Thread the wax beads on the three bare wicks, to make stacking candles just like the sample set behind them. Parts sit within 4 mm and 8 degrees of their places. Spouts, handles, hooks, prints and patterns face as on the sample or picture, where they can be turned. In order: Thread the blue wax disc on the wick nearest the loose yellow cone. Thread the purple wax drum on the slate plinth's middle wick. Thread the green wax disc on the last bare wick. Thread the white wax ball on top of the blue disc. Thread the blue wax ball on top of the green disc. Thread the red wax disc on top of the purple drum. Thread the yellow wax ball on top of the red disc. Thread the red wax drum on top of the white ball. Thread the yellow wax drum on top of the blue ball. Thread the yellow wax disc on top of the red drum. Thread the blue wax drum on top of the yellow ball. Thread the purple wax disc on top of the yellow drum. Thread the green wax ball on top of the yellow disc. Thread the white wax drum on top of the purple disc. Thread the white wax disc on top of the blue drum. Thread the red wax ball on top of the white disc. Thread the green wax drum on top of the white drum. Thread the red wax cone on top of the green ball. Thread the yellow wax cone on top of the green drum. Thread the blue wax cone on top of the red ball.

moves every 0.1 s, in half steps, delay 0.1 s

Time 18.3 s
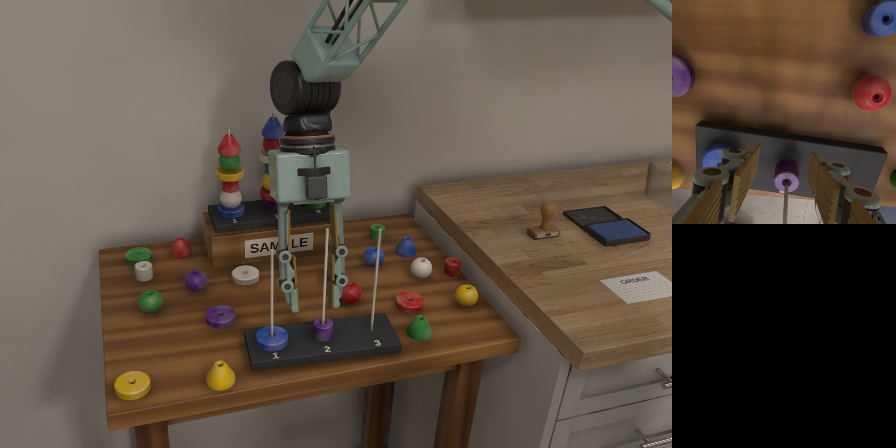C528 R496659489507596473596500526064e551492456

R423458575519490508500
R414468571522488511500
R409474568523488512500
R404480564525488510500
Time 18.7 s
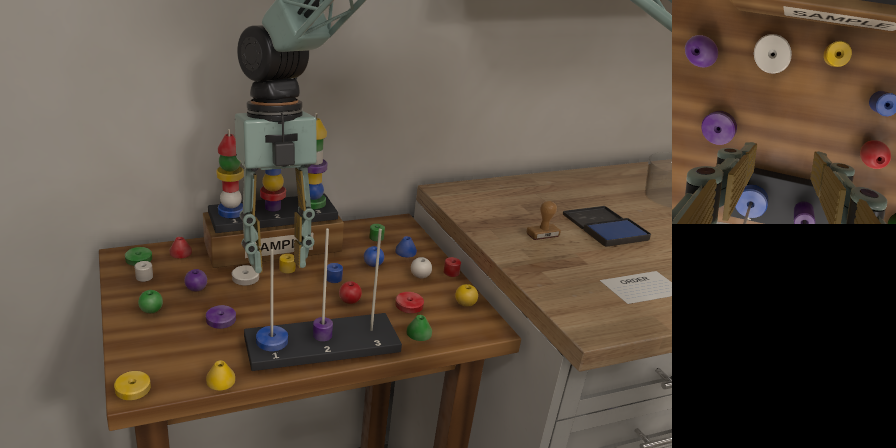C528 R479651504503599486594502534064e547495455

R402486560525490510500
R401490559525490513500
R397492557525488513500
R394498554525488513500
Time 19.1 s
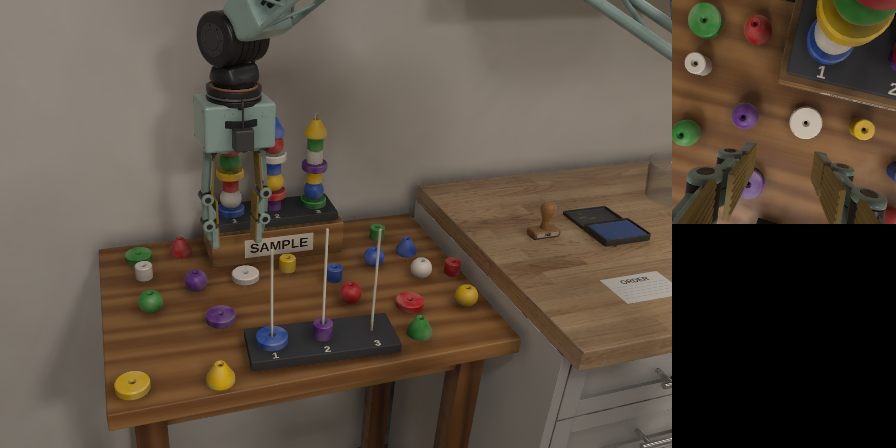C528 R458648516497600501591502542064e540504452

R394504551525488513500
R395510550525488513500
R393516549527490514500
R394530547527490514500
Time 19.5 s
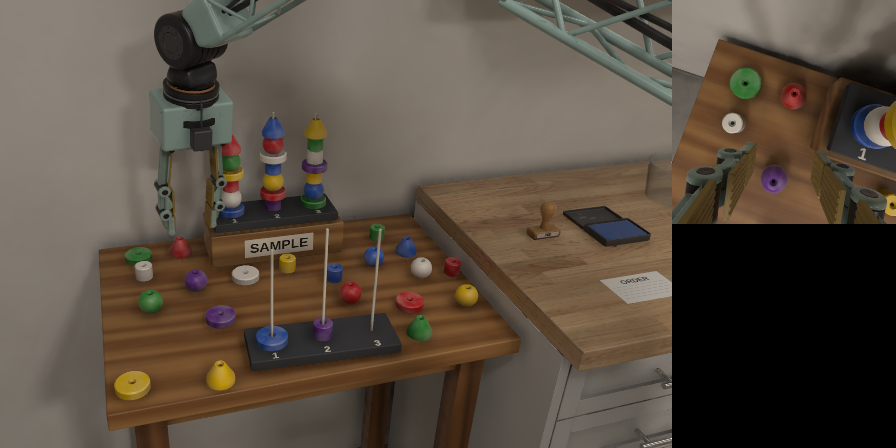C528 R436649526490598515587501550064e532518451

R398540542525488513500
R407560539521490512500
R420576536517494510500
R443576528513496509500
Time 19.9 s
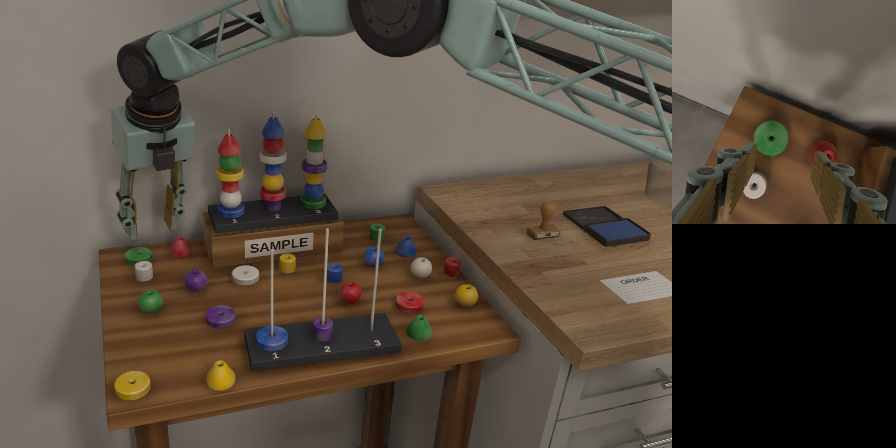C528 R418660534484595525583499556064e524542450

R461564516
R481536509
hold
hold
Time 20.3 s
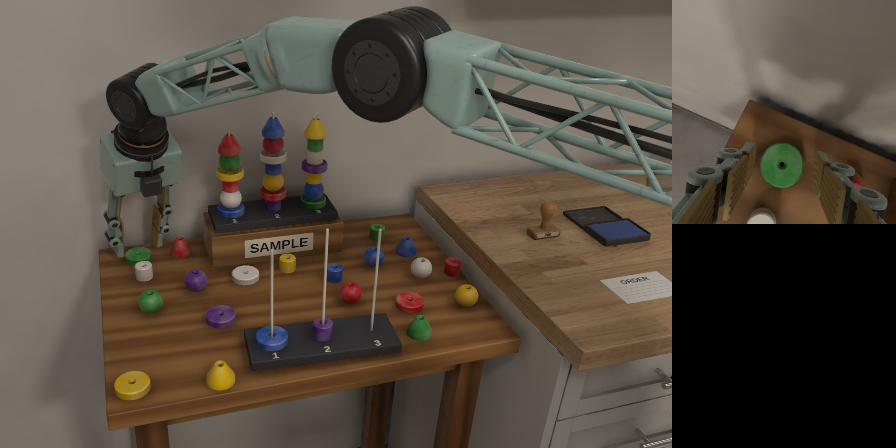C528 R413668536481594528583500556064e522553450

hold
R499512502
R499522502
R499524502
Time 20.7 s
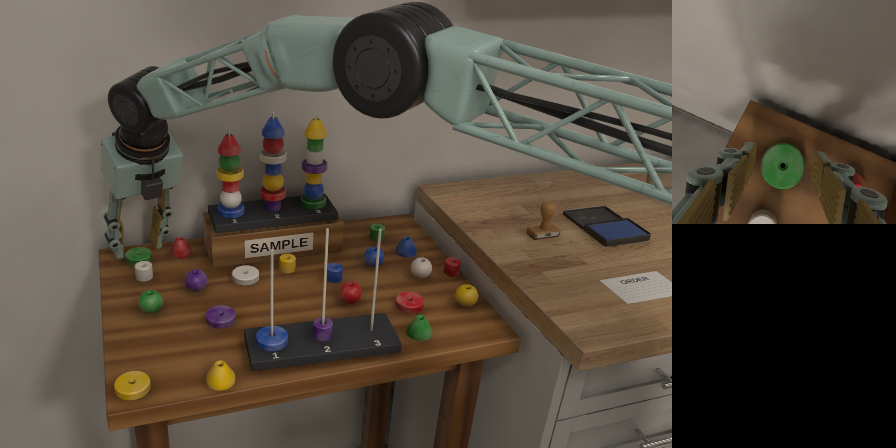C528 R412670536481594528583500556064e522554450

R500518500500500500482
R500508500
hold
hold
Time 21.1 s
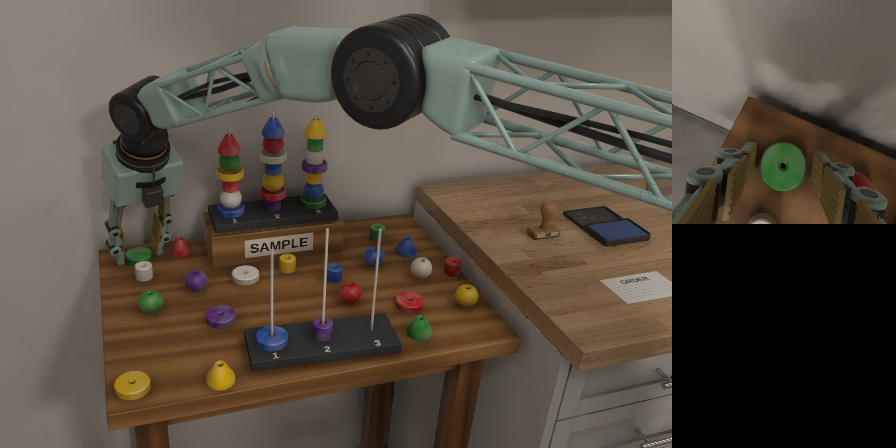C528 R412673537481594528583500556064e522556450

hold
hold
hold
hold
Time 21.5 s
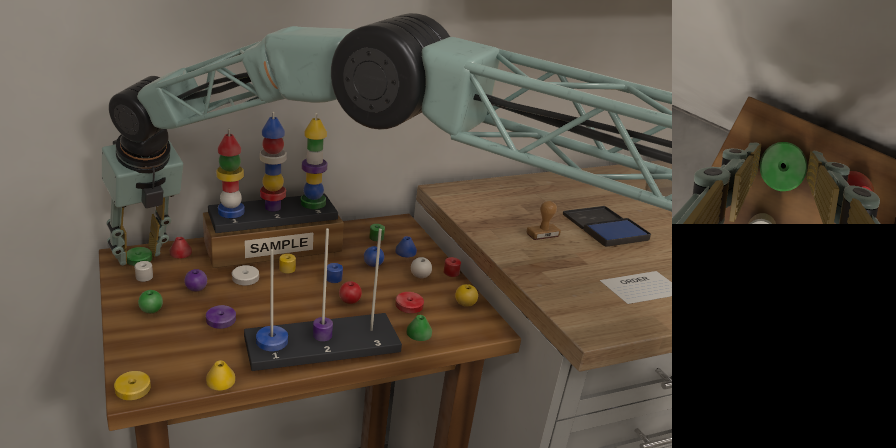C528 R412673537481594528583500556052e522556450

hold
R505472496
R513442492500500500492
R528420486500502500500
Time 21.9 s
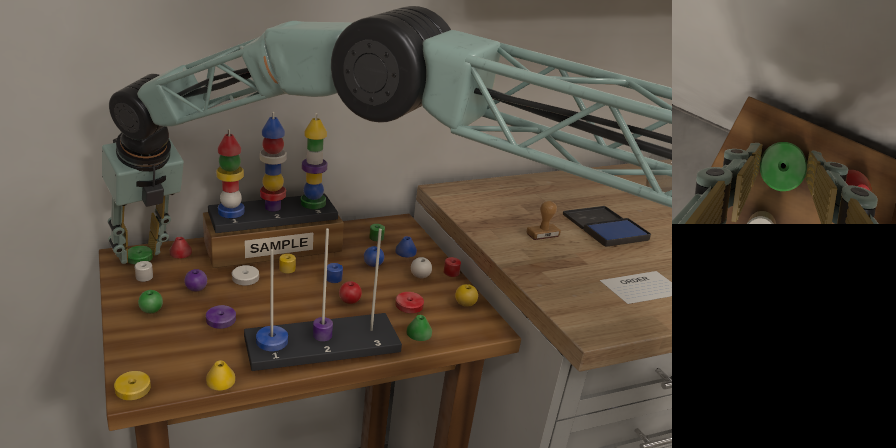C528 R413668536480594529583500556052e523548450

R541424480498506499500
R555428475497510498500
R567424469498514496500
R576428463496516495500
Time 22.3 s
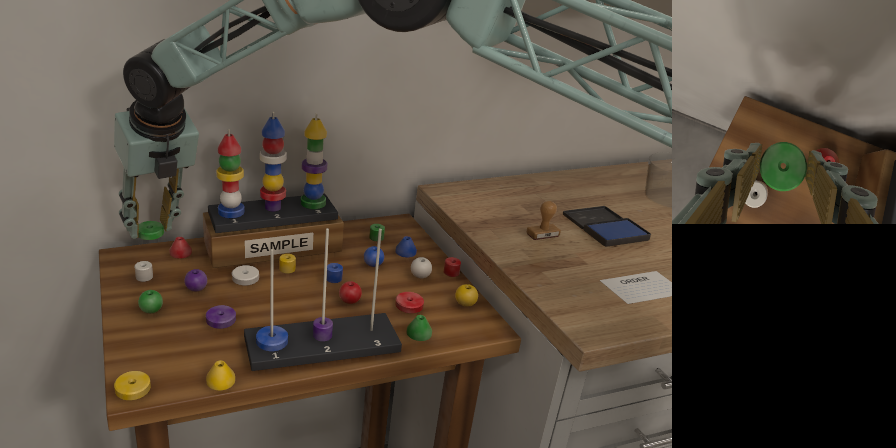C528 R424652531480593531586501551052e528519446

R580434461496520495500
R586438459496522495500
R589442456496522495500
R590446457496520495500
